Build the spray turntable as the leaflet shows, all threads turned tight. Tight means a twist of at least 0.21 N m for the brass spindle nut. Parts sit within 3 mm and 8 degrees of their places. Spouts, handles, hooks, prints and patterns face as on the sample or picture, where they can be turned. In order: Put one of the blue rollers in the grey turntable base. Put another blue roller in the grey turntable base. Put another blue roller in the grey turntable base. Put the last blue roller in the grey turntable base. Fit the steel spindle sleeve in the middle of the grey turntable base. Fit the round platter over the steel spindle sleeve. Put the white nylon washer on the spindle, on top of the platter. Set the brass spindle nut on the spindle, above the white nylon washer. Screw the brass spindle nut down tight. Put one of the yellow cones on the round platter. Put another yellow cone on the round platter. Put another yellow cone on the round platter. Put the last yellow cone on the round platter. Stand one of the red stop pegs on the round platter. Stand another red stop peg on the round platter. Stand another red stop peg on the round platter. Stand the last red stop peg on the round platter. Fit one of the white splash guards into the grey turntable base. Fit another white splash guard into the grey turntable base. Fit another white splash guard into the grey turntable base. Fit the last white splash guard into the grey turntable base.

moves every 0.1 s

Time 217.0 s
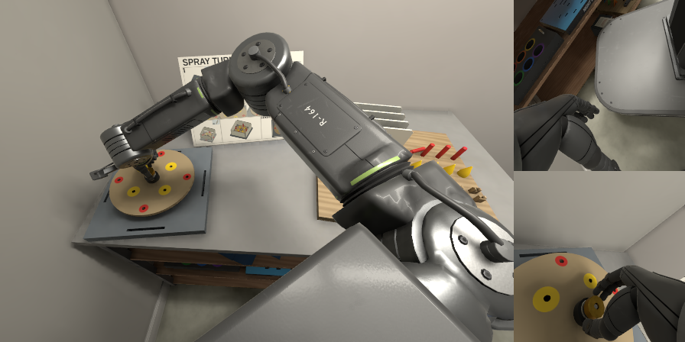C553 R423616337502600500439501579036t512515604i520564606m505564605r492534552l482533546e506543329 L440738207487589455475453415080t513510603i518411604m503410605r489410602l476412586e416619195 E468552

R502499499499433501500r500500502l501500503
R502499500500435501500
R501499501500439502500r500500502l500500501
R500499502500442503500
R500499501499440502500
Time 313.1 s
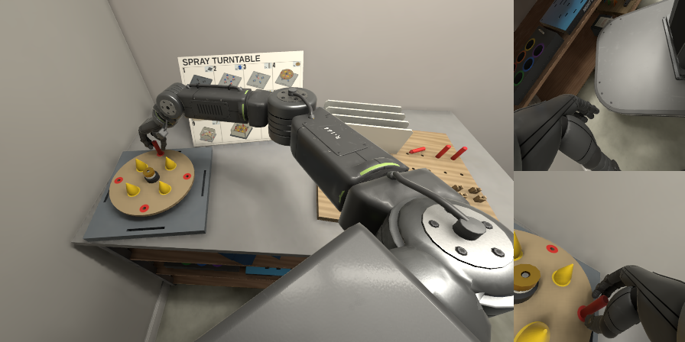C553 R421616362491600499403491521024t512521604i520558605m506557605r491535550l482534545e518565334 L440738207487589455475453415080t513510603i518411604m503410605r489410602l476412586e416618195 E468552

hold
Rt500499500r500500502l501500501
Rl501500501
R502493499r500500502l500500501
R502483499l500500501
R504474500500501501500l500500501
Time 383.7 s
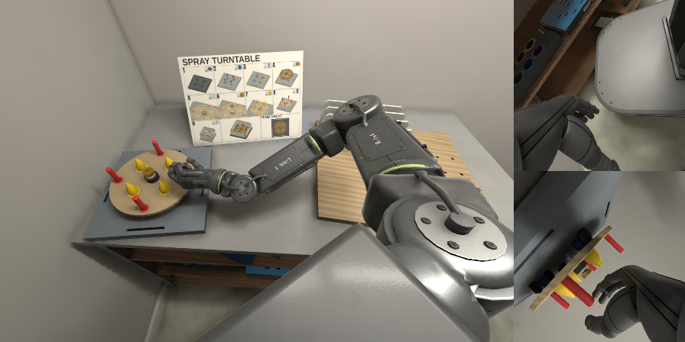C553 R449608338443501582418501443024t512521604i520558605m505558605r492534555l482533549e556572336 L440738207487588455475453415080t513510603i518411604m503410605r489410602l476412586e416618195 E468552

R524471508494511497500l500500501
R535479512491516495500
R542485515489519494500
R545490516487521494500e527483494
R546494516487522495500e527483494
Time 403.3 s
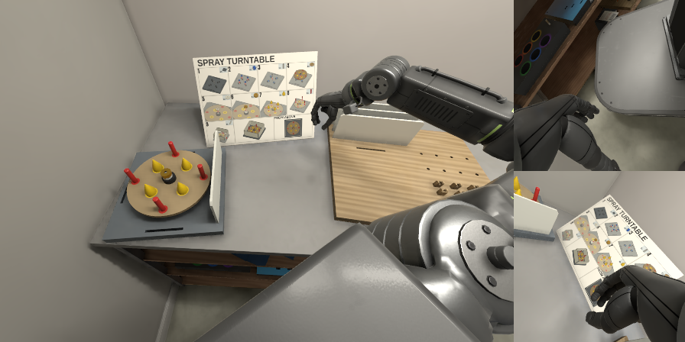C553 R548597370497600502440497580014t513526605i519553605m505553606r492533555l482533550e613558294 L439738207487588455475453415080t513510603i518411604m503410605r489410602l476412586e416619195 E468552

R561500521500525498500
R561500520500524499500e504505488
R561500520500524499500
R560501521500524499500
R560501521499525499500
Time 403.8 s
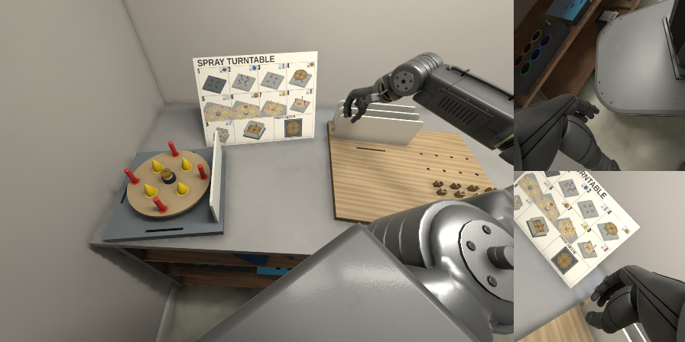C553 R573598379498600502470498595014t513526605i519553605m505553606r492533555l482533550e615559289 L439738207487588455475453415080t513510603i518411604m503410605r489410602l476412586e416619195 E468552

R560502521499525499500
R560504521499524499500
R560506521500524498500e497500508
R554508519500522498500
R544511515500518499500
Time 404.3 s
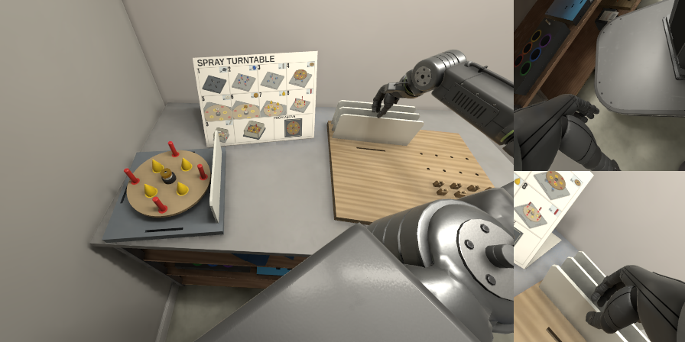C553 R597600388499600500504500600014t513526605i519553605m505553606r492533555l482533550e614559291 L439738207487588455475453415080t513510603i518411604m503410605r489410602l476412586e416619195 E468552

R530510510500512499500
R516507506500507499500
hold
hold
hold
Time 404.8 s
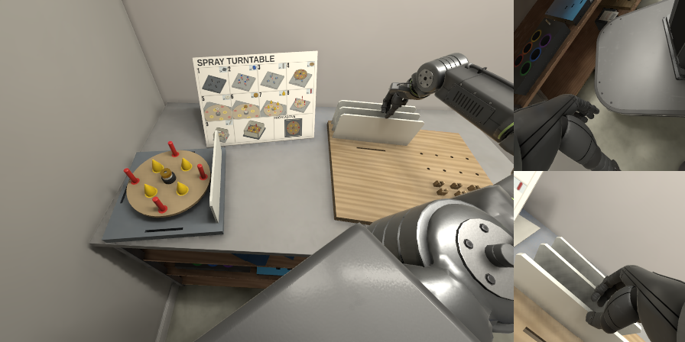C553 R605603391500600500515500599014t513526605i519553605m505553606r492533555l482533550e613558293 L439738207487588455475453415080t513510603i518411604m503410605r489410602l476412586e416618195 E468552

hold
hold
hold
R498498498
hold
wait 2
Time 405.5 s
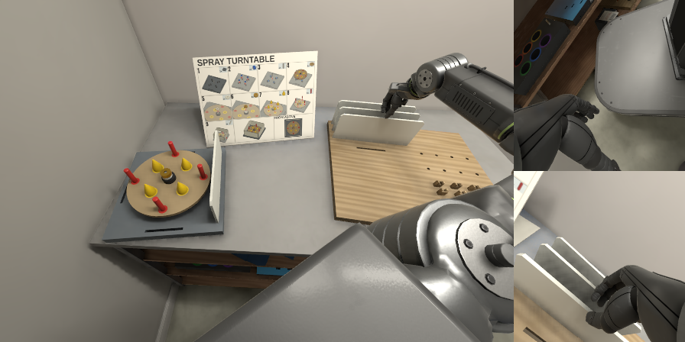C553 R605603391500600500515500599014t513526605i519553605m505553606r492533555l482533550e613558293 L439738207487588455475453415080t513510603i518411604m503410605r489410602l476412586e415618195 E468552

R500510500
R500521501501499500500
R500528501
R500527500
R499519499
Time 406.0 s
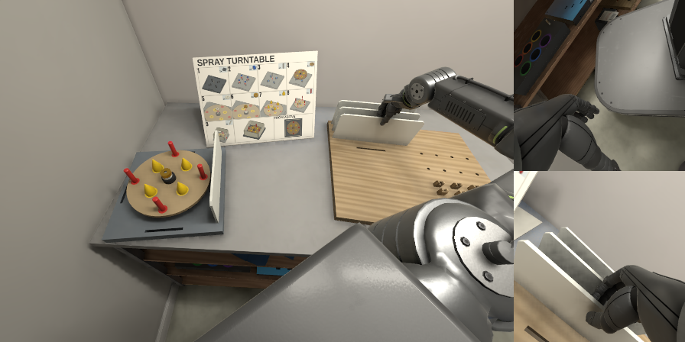C553 R605611391500600500514500599014t513526605i519553605m505553606r492533555l482533550e613558294 L439738207487588455475453415080t513510603i518411604m503410605r489410602l476412586e415618195 E468552

hold
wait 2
R500499499
hold
Rt500505500i501495500m500494500
hold
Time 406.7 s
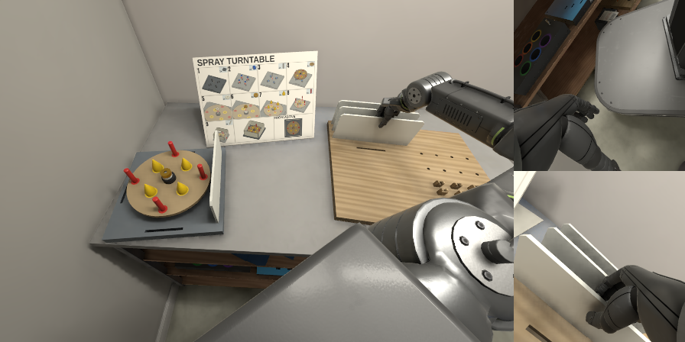C553 R605613391500600501514499599012t513526605i520552605m505552606r492533555l482533550e613558294 L439738207487588455475453415080t513510603i518411604m503410605r489410602l476412586e415618195 E468552

Rt500505500i500495500m500494499
Rt500505500i500495500m500494499
Rt500505500i500495500m500494500
Rt500502500m500499500
Rt502518493i498493497m499493496r500501499l500500499
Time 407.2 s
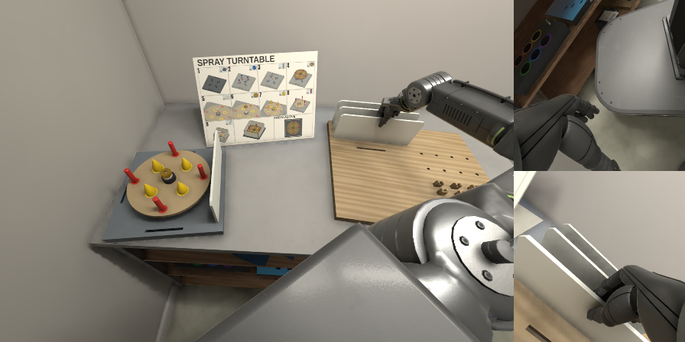C553 R605613391500600501514499599003t513530606i521545606m505545606r492533555l482533550e613558295 L439738207487588455475453415080t513510603i518411604m503410605r489410602l476412586e416619195 E468552

Rt504532483i496487493m499487491r500500498l500500498
Rt506540473i495481489m498481487r500500497l501500498
Rt506537475l501500498
R500495499t506538475i495479489m500479487r500500498l501500498
R499489499t506537476r500500498l500500498
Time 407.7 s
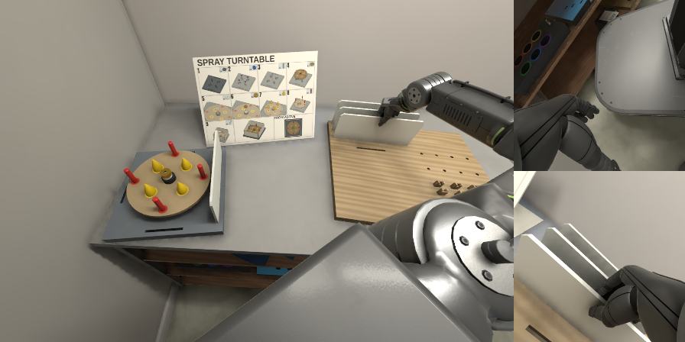C553 R605613391500600501514499599000t513533604i520545605m505545605r492534552l483533547e613558294 L439738207487588455475453415080t513510603i518411604m503410605r489410602l476412586e415618195 E468552

R499482499r500500498l500500498
R499478498
R495471499t506538475r500500498l500501498
R487462501
R474456503500499500500
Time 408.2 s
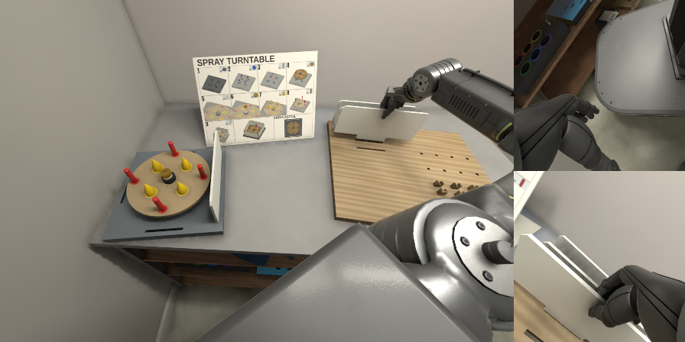C553 R603604392500600501514499599000t513533604i521545605m505545606r492533549l482533544e613557294 L439738207487588455475453415080t513510603i518411604m503410605r489410602l476412586e415618195 E468552

R458454505500498500500i494480489r500501499l500501499
R445458506
R437464507500498500500
R433471507500497500500
R430476506500497500500m498480486r499501499l500501499
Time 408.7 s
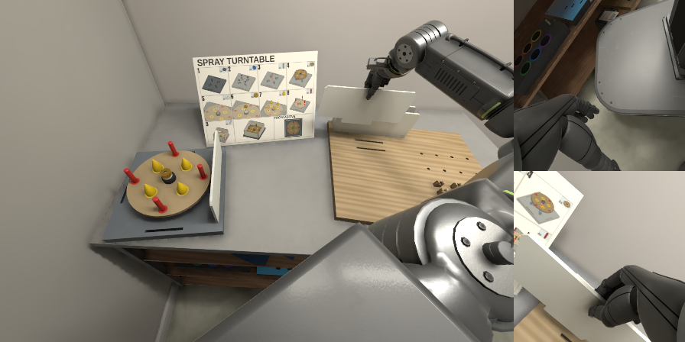C553 R583588394500600501512499599000t513533604i521545605m505545606r492534548l482534543e609554302 L439738207487588455475453415080t513510603i518411604m503410605r489410602l476412586e416618195 E468552

R429480505500497500500
R428482504501497501500
R427484503501497500500
R426486502501497500500e470487532
R426487501500497500500e468485533
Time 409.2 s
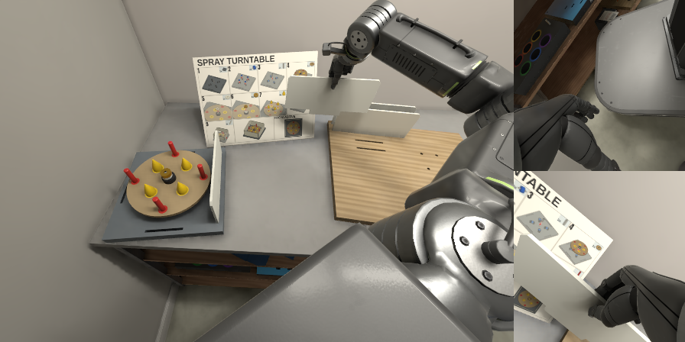C553 R553581396500600501508499600000t513533604i521545605m506545605r491535547l482535543e600550315 L439738207487588455475453415080t513510603i518411604m503410605r489410602l476412586e416619195 E468552

R426488500500497500500
R426490498501497501500
R426491497501497501500e460483529
R426492496501497501500e456476527
R426493495500497500500e452470524
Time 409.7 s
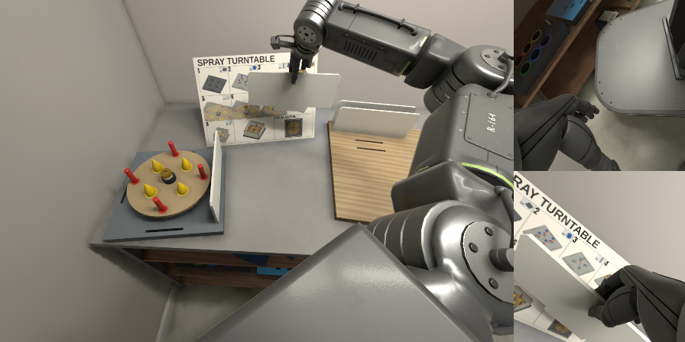C553 R526578396500600502504498600000t513533604i521545605m506545605r491535547l482535543e584544327 L440738207487588455475453415080t513510603i518411604m503410605r489410602l476412586e416619194 E468552

R427493494501497500500e450466520
R427494493501497500500e445463516
R428495492501497500500e442466513
R428496491501497500500e441475511
R428498489501497500500e439485510
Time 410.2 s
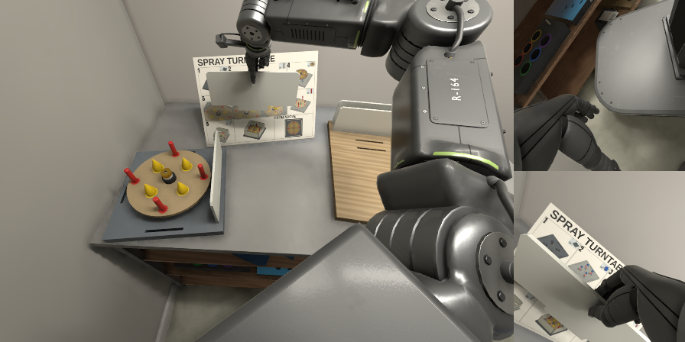C553 R494576393500600502499498600000t513533604i521545605m506545605r491535547l482535543e562530334 L440738207487588455475453415080t513510603i518411604m503410605r489410602l476412586e416618194 E468552

R427500488501497501500e438490507
R427503487500497501500e435490503
R427505486501497501500e434493499
R428508484501497500500e434499496
R430512483501497500500e434507494
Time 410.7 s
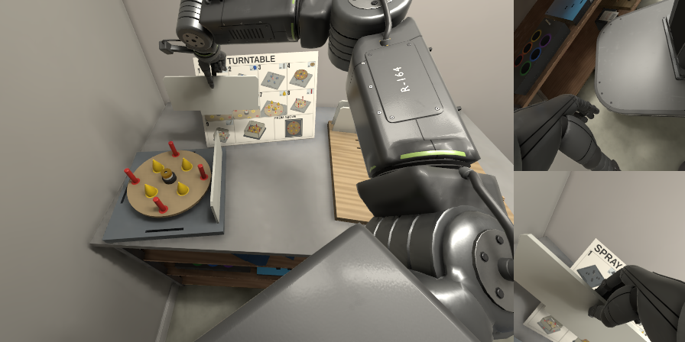C553 R464578388500600503495497600000t513533604i521545605m506545605r491535547l482535543e536527334 L440738207487588455475453415080t513510603i518411604m503410605r489410602l476412586e416619194 E468552

R432519483501497500500e436515492
R434525483501497501500e438521489
R441533479501497501500e443523488
R450541472e454529490
R463543470
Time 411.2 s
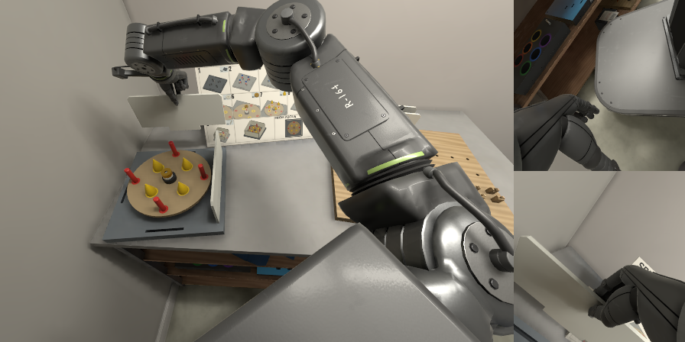C553 R438589380500600503491497600000t513533604i520545605m506545605r491535547l482535543e512534330 L440738207487589455475453415080t513510603i518411604m503410605r489410602l476412586e416618194 E468552

R477541474
R488531481500499501500
R496518489
R500508495
hold
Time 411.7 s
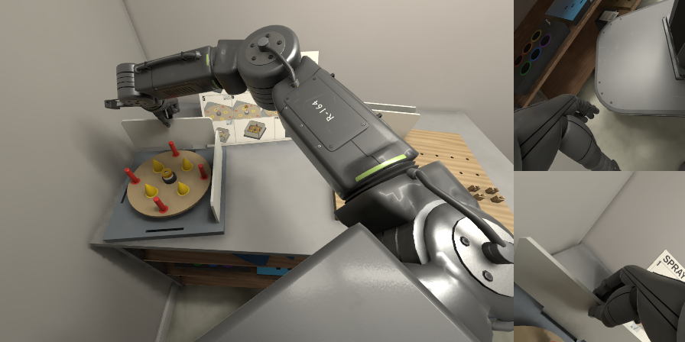C553 R432601372500600503491497599000t513533604i520545605m506545605r491535547l482535543e507541329 L440738207487589455475453415080t513510603i518411604m503410605r489410602l476412586e416619194 E468552

hold
hold
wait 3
R503499500
hold
hold
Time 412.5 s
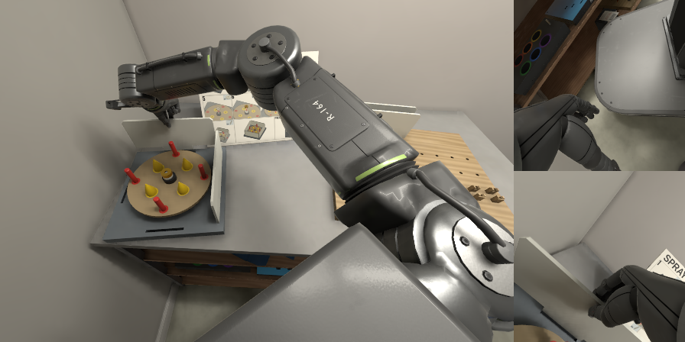C553 R432601373500600503490497599000t513533604i520545605m506545605r491535547l482535543e507541329 L440738207487589455475453415080t513510603i518411604m503410605r489410602l476412586e417619194 E468552

hold
hold
R504503500500500503500
R506507501500500505500
R506510501500501505500
R505510500
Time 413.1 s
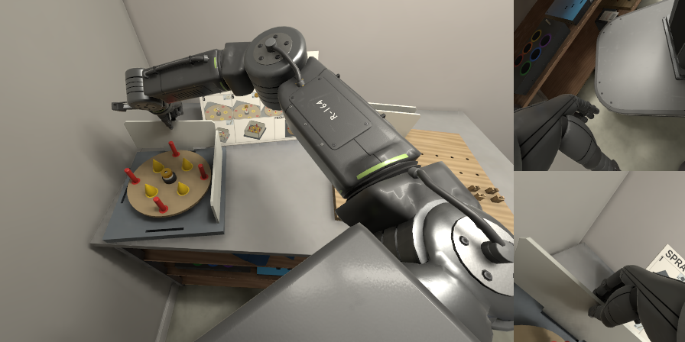C553 R433604373495600503491496600000t513533604i520545605m506545605r491535547l482535543e510541331 L440738207487589455475453415080t513510603i518411604m503410605r489410602l476412586e416619194 E468552

R503508499
R503506499
R504504499
R505503500500500499500
R501504500500499497500
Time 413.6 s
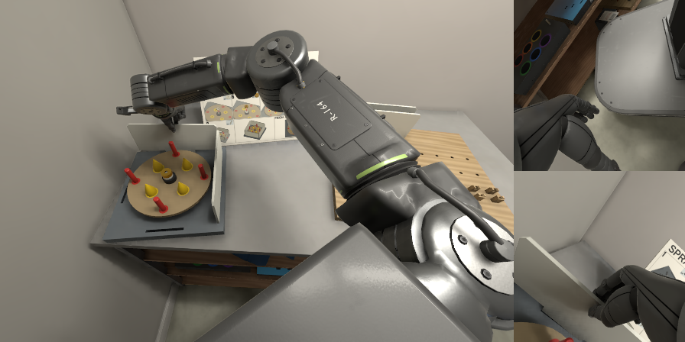C553 R434606373495600503491496600000t513533604i520545605m506545605r491535547l482535543e511543331 L440738207487589455475453415080t513510603i518411604m503410605r489410602l476412586e416619194 E468552

R497504499500499496500
R496503499500500496500
hold
hold
R501499499
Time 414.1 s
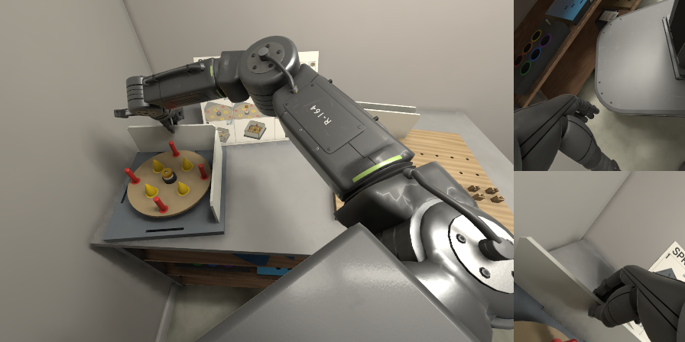C553 R433608373499600503491497600000t513533604i520545605m506545605r491535547l482535543e508544330 L440738207487589455475453415080t513510603i518411604m503410605r489410602l476412586e417618194 E468552

hold
Rt507537476i494479489m497479486r500501500
R501501499501500500500
R499503498502499499500
R499506497502499498500
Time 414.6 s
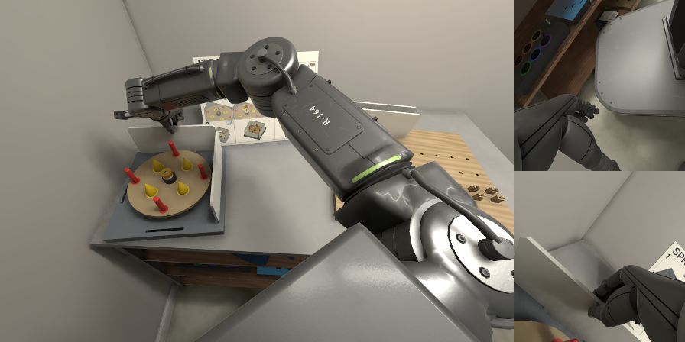C553 R433608373500600504491496599000t513533604i520545605m506545605r491536547l482535542e507544330 L440738207487589455475453415080t513510603i518411604m503410605r489410602l476412586e416619194 E468552

R499507496502500499500
R500506497502500499500
R501503498
hold
hold
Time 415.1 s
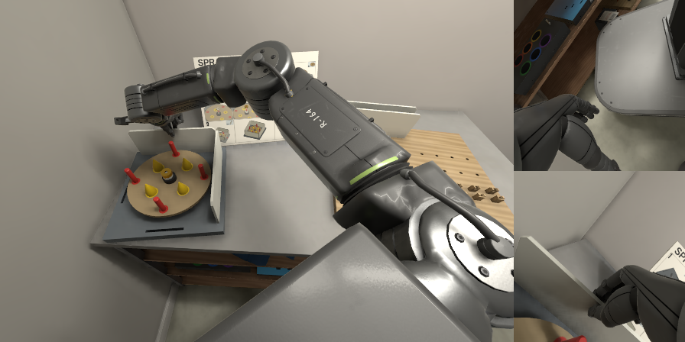C553 R432610372501600506490494599000t513533604i520545606m506545605r491536547l482535542e506546329 L440738207487589455475453415080t513510603i518411604m503410605r489410602l476412586e416619194 E468552

hold
Rt504530484i496484492m498484490
Rt501511496i498494498m499494497
Rt500499500i501500500m500501500
Rt501499500i501501500
Rt501499500i501502500m500502500
Rt500499500i500502500m500502500
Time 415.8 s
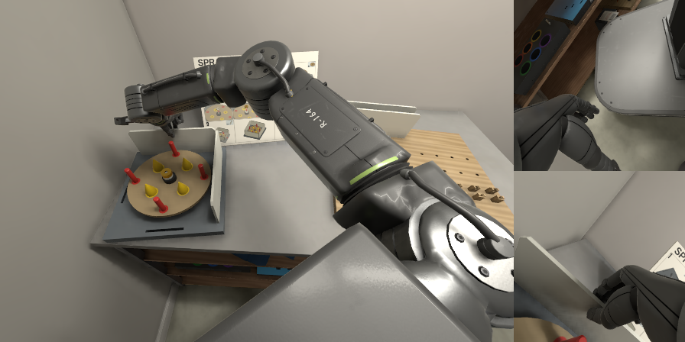C553 R432610372501600506490494599005t513530605i520547606m506547606r491536547l482535542e506546329 L440738207487589455475453415080t513510603i518411604m503410605r489410602l476412586e416619194 E468552

Rt500496499i500506499m500506499r500499501l500499501
Rt500494499i500506499m500506499r500499504
Rt500496500r500499503l501498504
Rt500499500r500499505l500499503
R501498500r500499504l501499505
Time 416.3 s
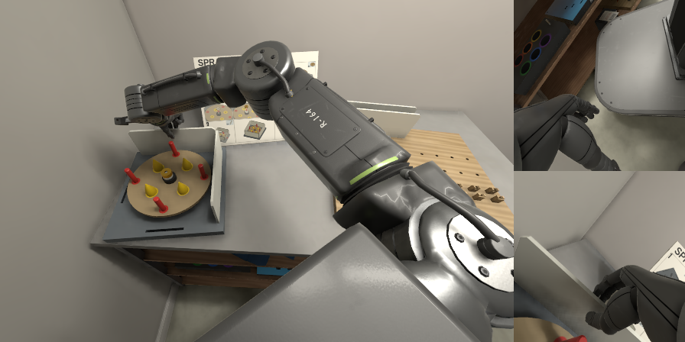C553 R432610372501600506490494599015t513525604i520553605m506553605r491534552l482533546e506546329 L440738207487589455475453415080t513510603i518411604m503410605r489410602l476412586e416619194 E468552

R501489500r500499504e500491498
R503479499r500500502l501500503
R513473498r500500501
R527473497500501500500l500500501
R545478497500502500500
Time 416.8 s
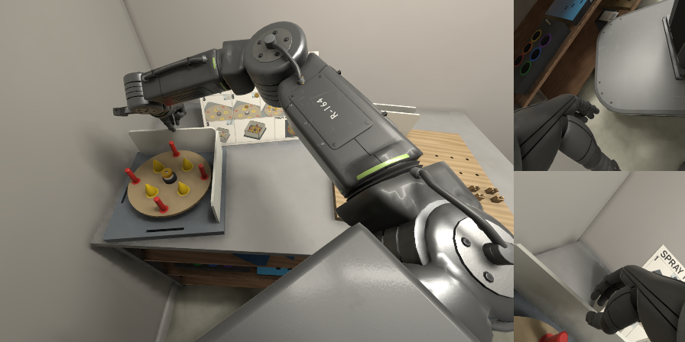C553 R437602372501600507491494599015t513526604i520553605m506553605r492534555l482533550e510540330 L440738207487589455475454415080t513510603i518411604m503410605r489410602l476412586e417619195 E468552

R559483497499502501500
R569488498499503500500e564478513
R574492498499503500500
R575494498498503500500
R575496499498503500500
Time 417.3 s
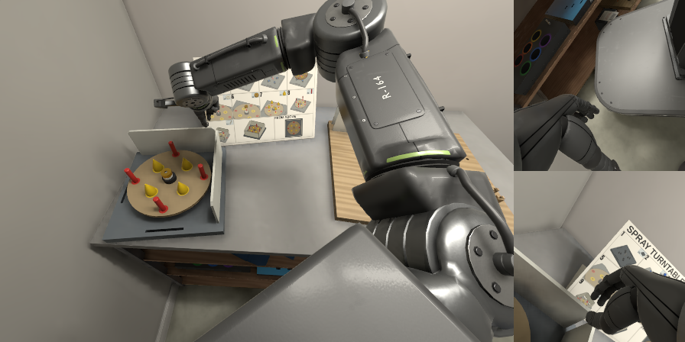C553 R464598372500600506494494600015t513526604i520553605m506553605r492534555l482533550e535532336 L440738207487589455475453415080t513510603i518411604m503410605r489410602l476412586e416618194 E468552

R575496500498503500500e569496498
R575497501499503500500e569499493
R575498502499503499500e569502489
R575499503499503499500e569508485
R575499505499503499500e569512480
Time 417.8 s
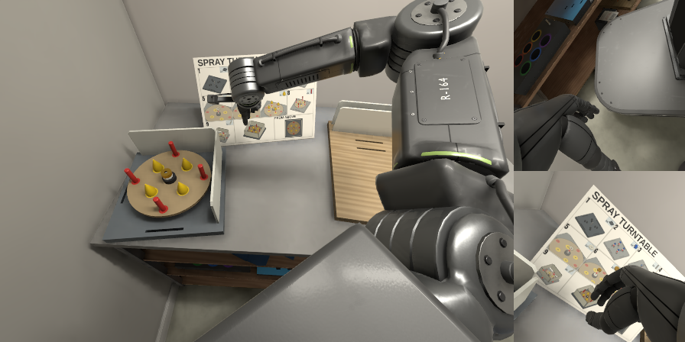C553 R494597374501600505498495600015t513526604i520553605m506553605r492534555l482533550e563532334 L440738207487588455475453415080t513510603i518411604m503410605r489410602l476412586e416619195 E468552

R574499506499503500500e567518476
R574499506499503500500e563522472
R573499507499503500500e562531468
R573500508499503500500
R573500510499503500500
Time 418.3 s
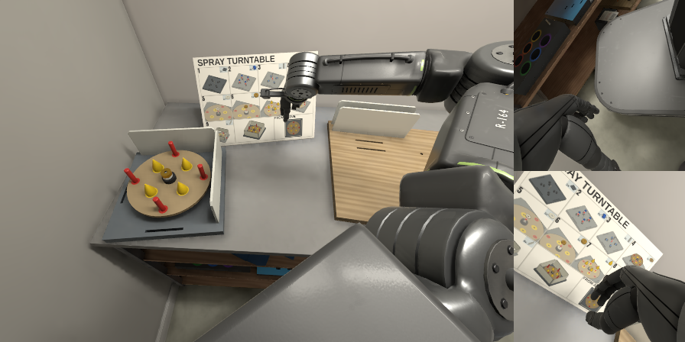C553 R524597378500600503502497600015t513526604i520553605m506553605r492534555l482533550e590542322 L439738207487588455475453415080t513510603i518411604m503410605r489410602l476412586e416619195 E468552

R573500511499503499500
R572500512499503499500
R572500513500504499500
R572501514
R572501515500503500500
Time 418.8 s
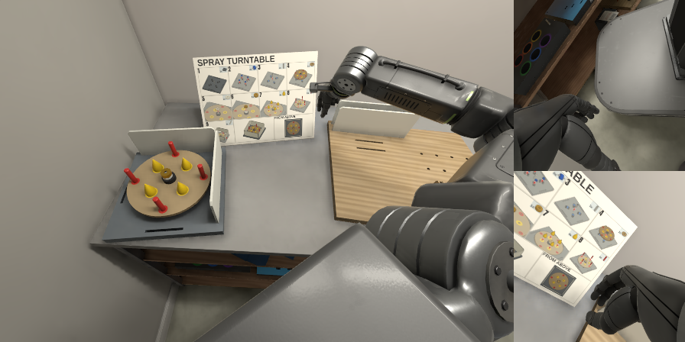C553 R553597384500600502506498600015t513526604i520553605m506553605r492534555l482533550e605555308 L439738207487588455475453415080t513510603i518411604m503410605r489410602l476412586e416619195 E468552

R572501516499503500500e515513476
R571501517499503500500e511509480
R571501518500504499500e508506485
R570501519e505505490
R570503520500503500500e502503496
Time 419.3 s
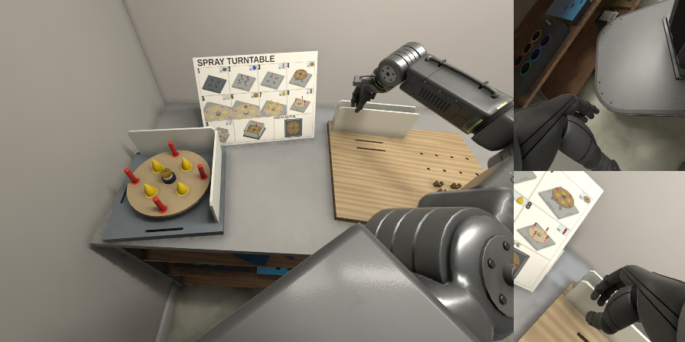C553 R579598391500600501510499599015t513526604i520553605m506553605r492534555l482533550e610560300 L439738207487588455475453415080t513510603i518411604m503410605r489410602l476412586e416619195 E468552

R569504522500503500500
R566507522500503500500
R556509519500503499500
R542511515
R526508509
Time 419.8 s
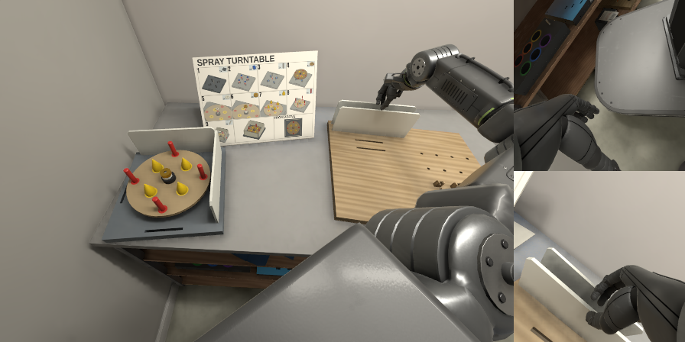C553 R605602400499600500514500599015t513526604i520553605m506554605r492534555l482533550e608558302 L439738207487588455475453415080t513510603i518411604m503410605r489410602l476412586e415618195 E468552

R512504504501501499500
R504501501
hold
hold
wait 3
R498498498
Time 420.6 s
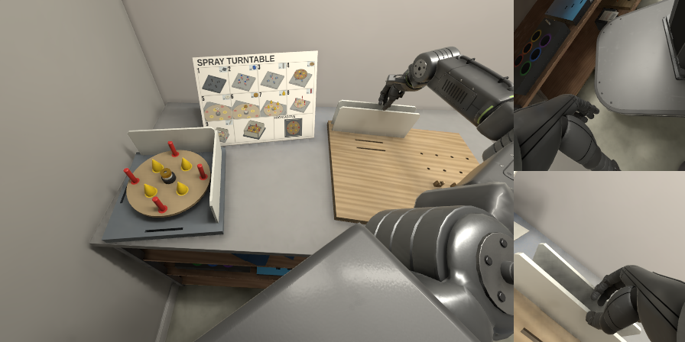C553 R607603401500600500514500599015t513526604i520553605m506554605r492534555l482533550e608558303 L439738207487588455475453415080t513510603i518411604m503410605r489410602l476412586e415618195 E468552

hold
R498498498
hold
hold
hold
R499511499
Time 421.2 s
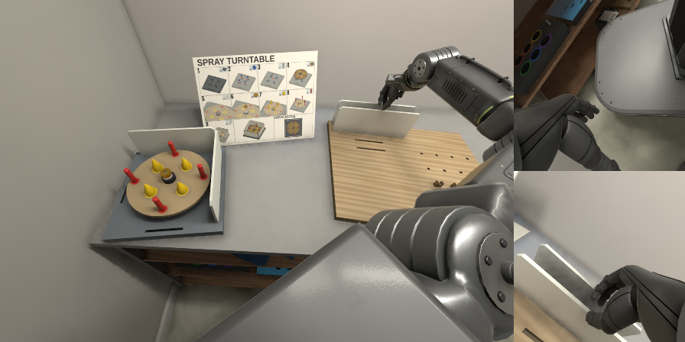C553 R606602401500600500514500599015t513526604i520553605m506554605r492534555l482533550e608558303 L439738207487588455475453415080t513510603i518411604m503410605r489410602l476412586e415618195 E468552

R499521499
R499528500
R500527500
R500519499
hold
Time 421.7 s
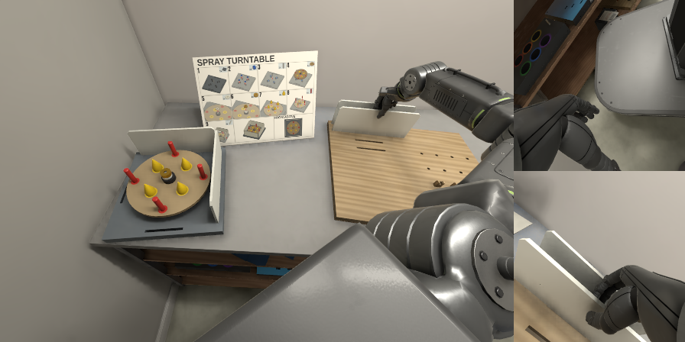C553 R606612402500600500514500599015t513526604i520553605m506553605r492534555l482533550e607557304 L439738207487588455475453415080t513510603i518411604m503410605r489410602l476412586e415618195 E468552

hold
hold
hold
Rt499504500i499496500m500496500
hold
Ri500496500m500496500
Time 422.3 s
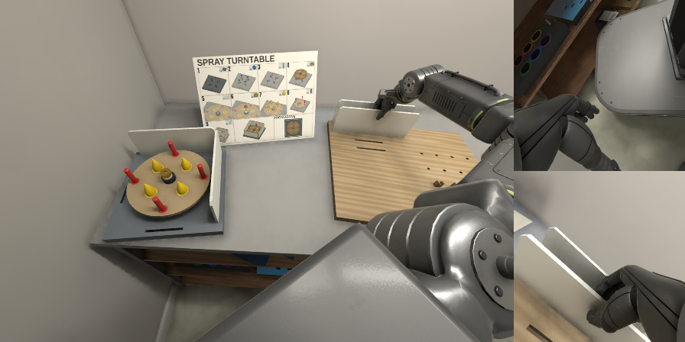C553 R606613402500600500514500599010t512528604i520551605m506551605r492534555l482533550e607557304 L439738207487588455475453415080t513510603i518411604m503410605r489410602l476412586e415618195 E468552

Rt500504500i500496500m500496500
Ri500496500m500496500
Rt500503500i500496500m500496500
Rt500499500i500495500m499500500
Rt502514495i499494498m499494497r500500499l500500499
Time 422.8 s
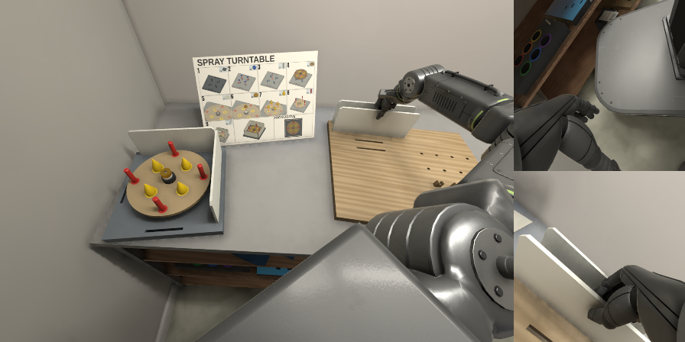C553 R606613402500600500514500599004t512530605i520546606m505547605r492534555l482533550e607557304 L439738207487588455475453415080t513510603i518411604m503410605r489410602l476412586e415618195 E468552

Rt504529485i497488494m499487493r500500498l500500498
Rt506539475i495483490m499482489r500500497
Rt506536476m498483489l501500498
Rt506536477i495481490m497482489r500500498l501501498
Rr500500498
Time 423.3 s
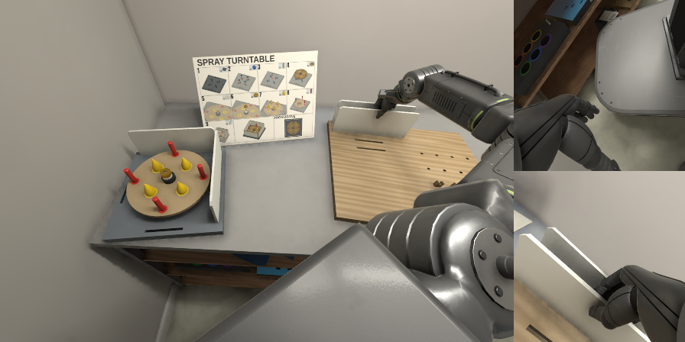C553 R606613402500600500514500599000t513533603i521546605m505546604r492534552l482533547e607557304 L439738207487588455475453415080t513510603i518411604m503410605r489410602l476412586e415618195 E468552

Rr500500498l500500498
hold
Rr500500498l500500498
R500497499
R499492499
R499486499r500501498l500501499
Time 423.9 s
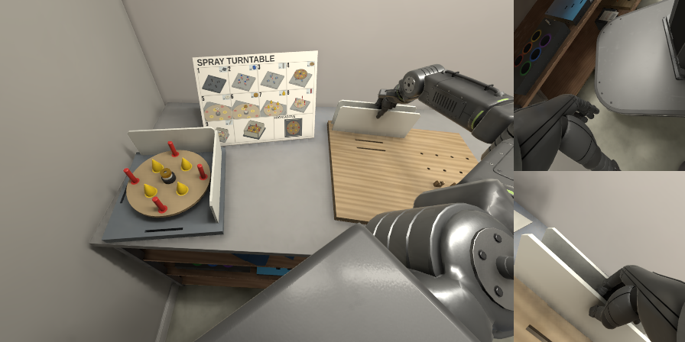C553 R606613402500600500514500599000t512533603i519546605m505546604r492534549l482534544e607557304 L439738207487588455475453415080t513510603i518411604m503410605r489410602l476412586e415618194 E468552

R499480498
R499476498
R494467496499499500500
R487458494499497500500
R473452490500493500500
